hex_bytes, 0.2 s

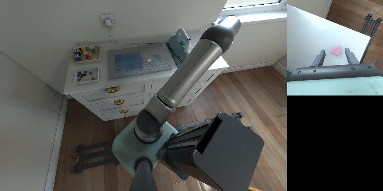R 537 530 649, 28 94 21, 61 0 -79, 61. Base. Camera 1397, 0 88 48, 100 0 0

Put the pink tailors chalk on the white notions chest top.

7FA81C5F4800800800716800800800
